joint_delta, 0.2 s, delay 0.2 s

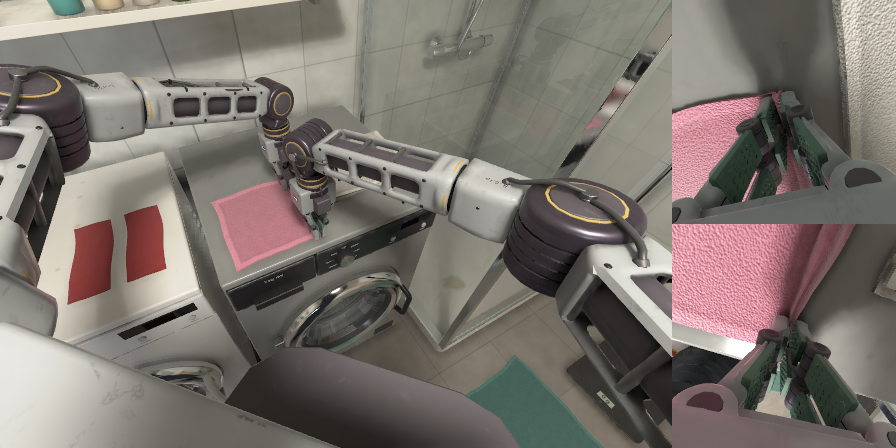R joints 82 -12 -96 58 -95 82 -157, 540 213 871, 1 0 -100, 74 -67 0, 5. L joints 96 44 -115 72 101 -71 72, 678 351 871, 1 -1 -100, 73 -68 1, 7. Torso joints 339. Camera 101 26 1422, 63 20 -75, 30 -95 0

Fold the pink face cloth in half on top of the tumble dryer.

R521502514519512521514495 L524524509529497471506499
